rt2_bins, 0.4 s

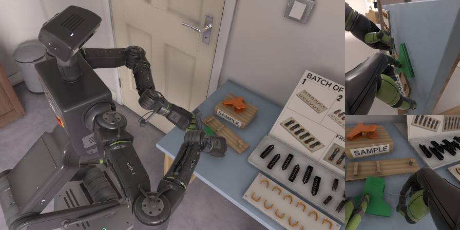R 383 -365 17, 17 39 -90, 87 -50 -5, 0, tips 17 37 106, 19 51 108, 7 44 68, -10 41 60, -22 40 55. L 385 -238 29, 77 0 -64, -2 100 -1, 59, tips 15 4 124, 15 -97 126, 7 -44 74, -10 -40 66, -22 -39 60. Base. Camera -155 -774 892, 43 53 -73, 81 -59 5

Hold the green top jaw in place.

0 128 128 128 128 128 128 255 128 128 128 128 128 128 128 128 128 128 128 128 128 128 128 128 128 128 128 128 128 99 128 128 128 128 128 128 128 128 128 128 128 128 128 128 128 128 128 128
